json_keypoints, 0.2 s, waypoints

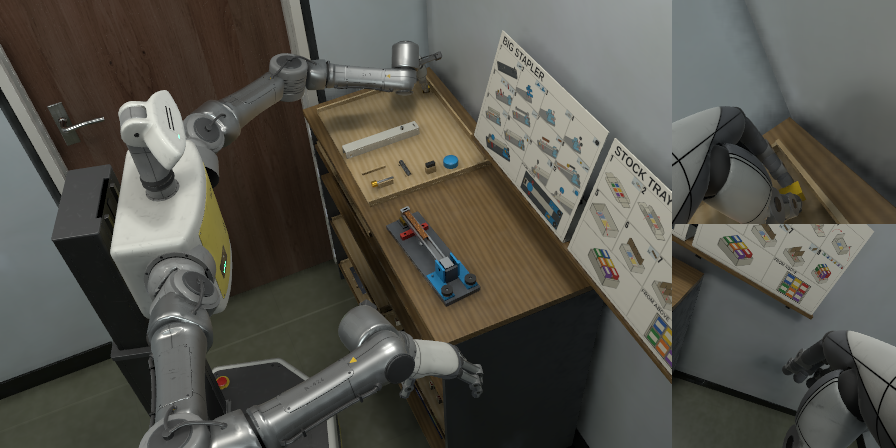R 532 -420 254, 0 0 -100, 100 -1 0, 104, tips 9 -10 133, 25 112 135, 7 113 135, -11 113 131. L 696 740 31, 25 0 -97, 2 -100 0, 0, tips 17 -39 134, 17 -62 136, 7 -47 72, -11 -44 63. Base. Camera 442 -1109 1428, -3 69 -72, 99 -9 -13
{"right": {"points": [532.0, -420.1, 374.0, 470.1, -419.7, 254.0, 593.8, -420.5, 254.0], "thumb": [8.8, -10.0, 133.1], "index": [24.9, 112.3, 134.9], "middle": [6.5, 112.7, 135.3], "ring": [-11.4, 113.1, 131.3]}, "left": {"points": [665.6, 739.8, 147.6, 696.3, 730.2, 31.5, 695.8, 750.3, 31.5], "thumb": [16.6, -38.7, 134.1], "index": [17.1, -62.5, 135.5], "middle": [7.2, -47.5, 71.5], "ring": [-10.8, -44.3, 62.7]}, "base": [0.0, 0.0, 0.000]}

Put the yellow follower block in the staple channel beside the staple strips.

{"right": {"points": [531.8, -420.1, 374.1, 469.9, -419.7, 254.1, 593.6, -420.5, 254.1]}, "left": {"points": [664.9, 738.2, 173.0, 695.9, 728.1, 57.0, 695.6, 748.1, 57.0], "thumb": [17.4, -52.2, 129.2], "index": [19.4, -48.5, 130.6], "middle": [7.1, -47.4, 68.5], "ring": [-10.8, -45.3, 60.7]}}
